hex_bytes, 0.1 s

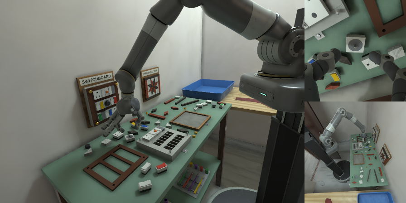R -149 387 725, -10 98 14, -92 -4 -38, 52, tips 0 -39 176, 30 124 158, 0 36 178, -30 123 159. Base. Camera 1291, -2 33 94, 100 8 0

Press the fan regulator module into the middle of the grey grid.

801808876800800800A86800800800800800800800800800800800800800800800
